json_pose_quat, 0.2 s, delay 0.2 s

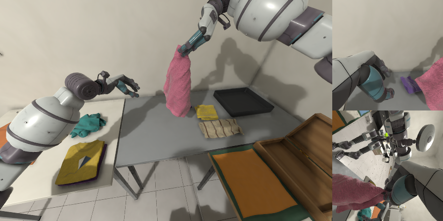R 706 -177 1285, 19 68 -71, -97 26 -1, 0, tips 19 48 153, 29 60 154, 7 61 153. L 768 59 1075, 10 -71 -70, -99 0 -14, 36, tips 21 -30 153, 30 -86 155, 6 -87 154. Base. Head -10 42. Camera 214 -15 1412, 73 -13 -67, -17 -98 0
{"right": {"position": [0.706, -0.177, 1.285], "rotation": [0.306, -0.563, 0.732, 0.231], "gripper": 0.000, "thumb": [0.019, 0.048, 0.153], "index": [0.029, 0.060, 0.154], "middle": [0.007, 0.061, 0.153]}, "left": {"position": [0.768, 0.059, 1.075], "rotation": [0.222, 0.631, -0.673, 0.316], "gripper": 0.036, "thumb": [0.021, -0.030, 0.153], "index": [0.030, -0.086, 0.155], "middle": [0.006, -0.087, 0.154]}, "base": [0.000, 0.000, 0.000], "head": [-0.175, 0.734]}

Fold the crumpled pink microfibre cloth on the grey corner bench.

{"right": {"rotation": [0.305, -0.564, 0.731, 0.232], "thumb": [0.025, 0.084, 0.137], "index": [0.028, 0.037, 0.143], "middle": [0.007, 0.052, 0.149]}, "left": {"thumb": [0.022, -0.029, 0.153], "index": [0.030, -0.087, 0.154], "middle": [0.005, -0.087, 0.154]}, "head": [-0.176, 0.735]}
